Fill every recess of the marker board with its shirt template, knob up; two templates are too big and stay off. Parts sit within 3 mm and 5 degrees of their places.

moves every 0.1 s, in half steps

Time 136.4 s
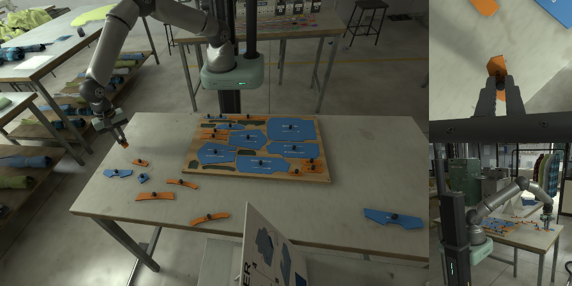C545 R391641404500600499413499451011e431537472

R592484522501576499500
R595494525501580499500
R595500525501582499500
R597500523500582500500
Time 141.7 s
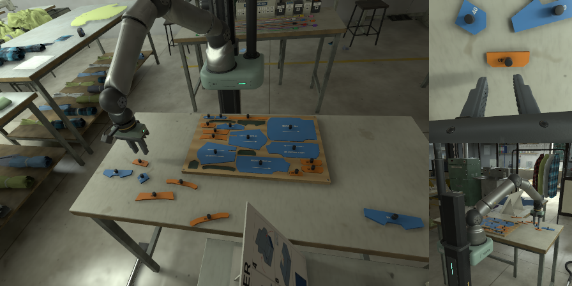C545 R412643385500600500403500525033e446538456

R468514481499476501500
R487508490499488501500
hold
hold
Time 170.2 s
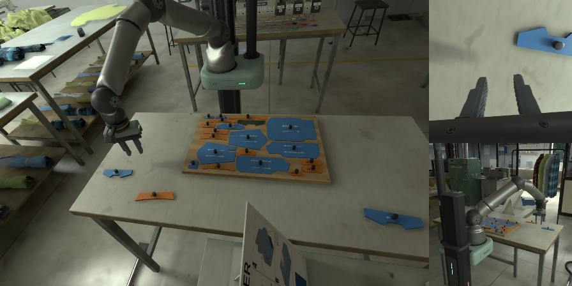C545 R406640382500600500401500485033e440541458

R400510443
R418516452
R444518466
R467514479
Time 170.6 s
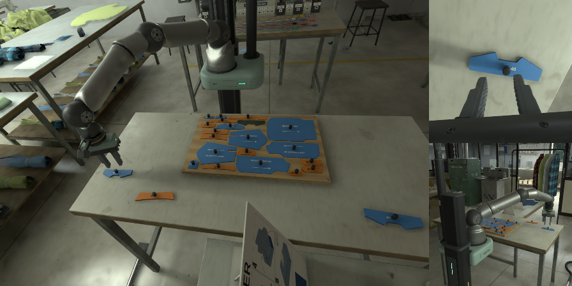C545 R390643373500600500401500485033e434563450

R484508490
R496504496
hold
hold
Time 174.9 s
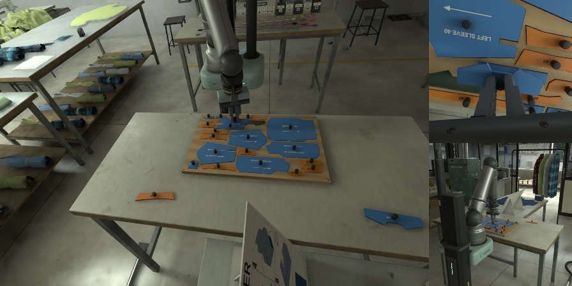C545 R503639417500600500400500491010e485510470

R593510536
R570522528501502499500
R547528517
R524528509
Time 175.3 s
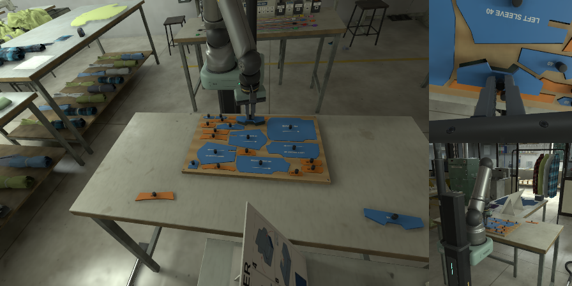C545 R520644423500600500400500492010e493510468

R509520503
R500510500
hold
R500500500
hold
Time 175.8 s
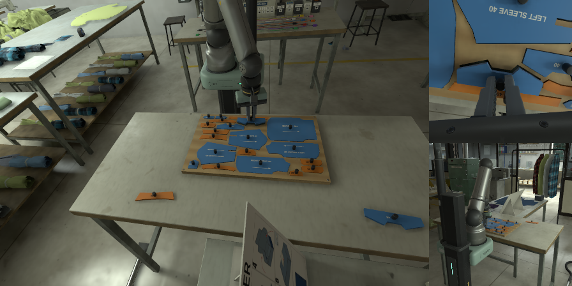C545 R520646423500600500400500492010e494512466

hold
R500504500
R500510500
R500512500
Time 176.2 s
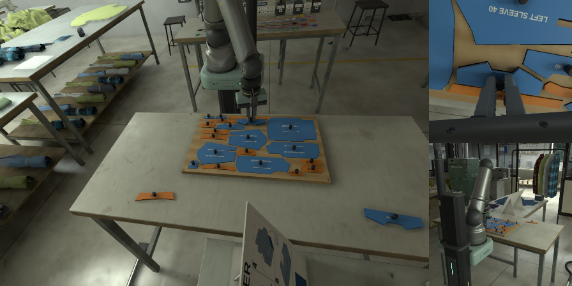C545 R520647423500600500400500492010e495512465

R500510500
R500506500
R500504500
hold
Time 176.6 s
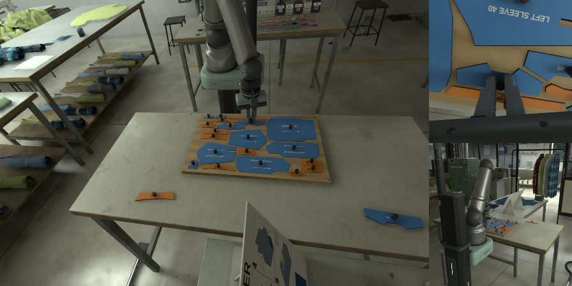C545 R520649423500600500400500492010e495513464

R500502500
hold
hold
R500502500500500500523
hold
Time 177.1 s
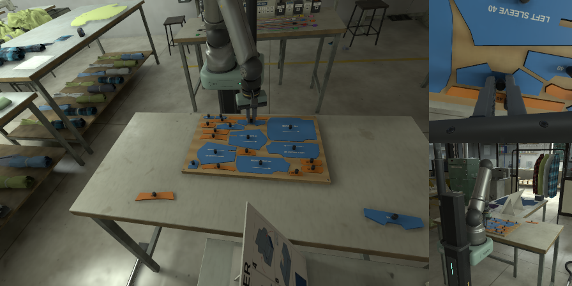C545 R520649423500600500400500492028e495513464

hold
R500500500
R500492500
R496478502
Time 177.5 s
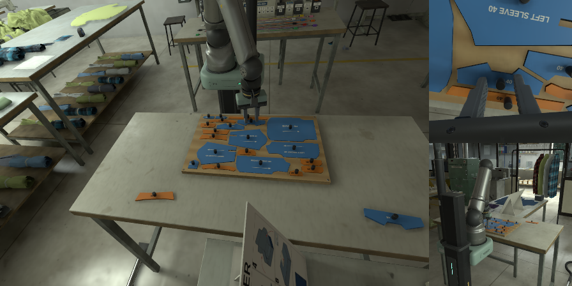C545 R520648423500600500400500492033e495513464

R482460505
R463440509
R437426514
R411418523
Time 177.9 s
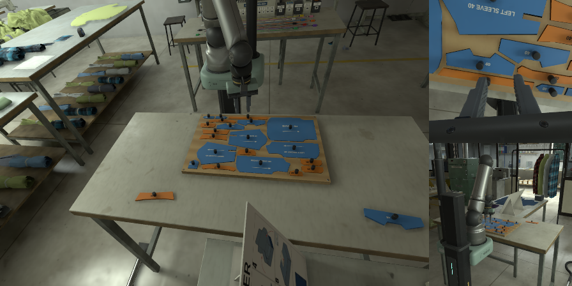C545 R512636425500600500400500492033e490506476

R394418526500500500540
R387424528500500500540
R386438529501500501540
R383458529503500500536
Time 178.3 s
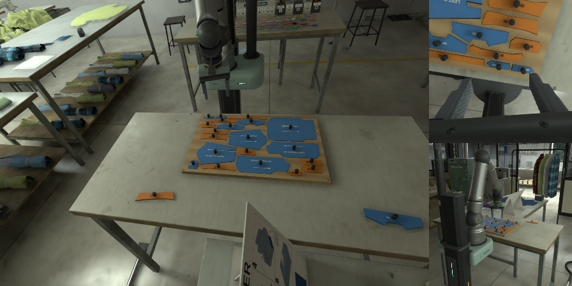C545 R485618432500600499400500492088e486498497

R383478529
R383492529
R392498526
R406502523
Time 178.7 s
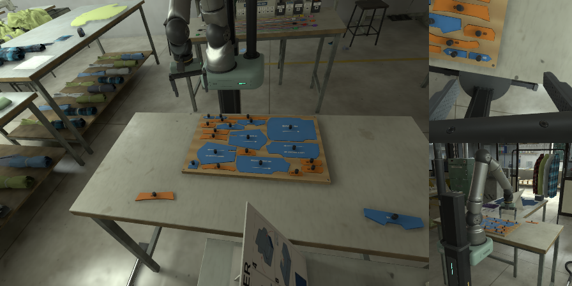C545 R460617438501600500400501492109e483498502

R427502518
R452500512
R475500506
hold
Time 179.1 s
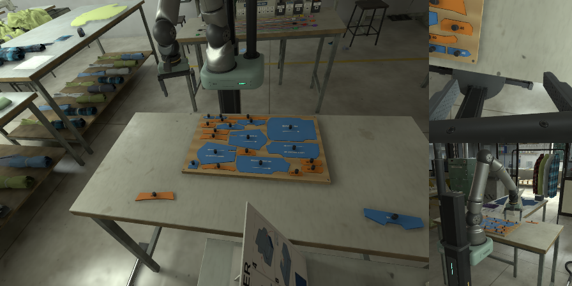C545 R451617440500600500400501492109e480498501

hold
R500500500
hold
hold
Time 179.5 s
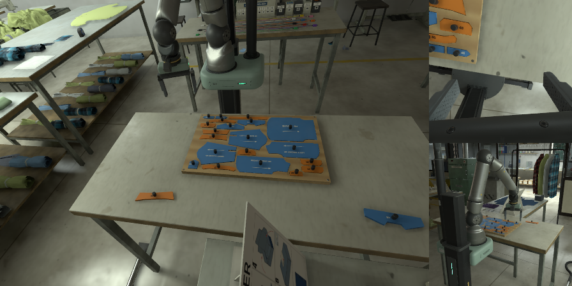C545 R451617440500600500400500492109e480498501

hold
hold
hold
hold
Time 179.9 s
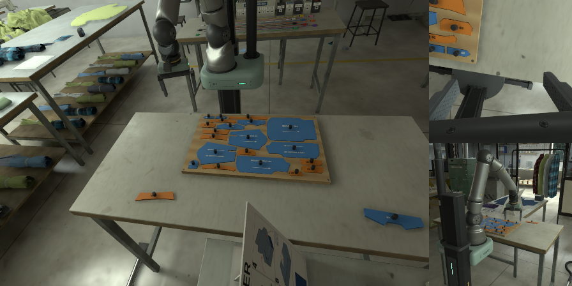C545 R451617440500600500400500492109e480498501

done
